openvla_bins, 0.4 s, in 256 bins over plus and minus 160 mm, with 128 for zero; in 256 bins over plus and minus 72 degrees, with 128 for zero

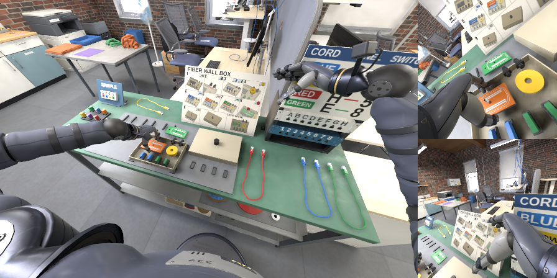R 225 -170 449, -71 22 67, 9 -91 40, 96, tips 15 -12 123, 21 106 124, 4 106 125, -13 107 122, -28 104 102. L -267 23 672, 0 66 75, -27 73 -63, 57, tips 15 -7 124, 24 -77 126, 7 -81 125, -10 -42 59, -22 -40 53. Base. Camera 562, 0 -65 -76

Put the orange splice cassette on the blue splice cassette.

128 128 128 128 128 128 255 128 128 128 128 128 128 128 128 128 128 128 128 128 128 128 127 129 127 128 128 128 158 128 127 128 128 127 128 128 127 128 128 128 128 128 128 128 128 128 128
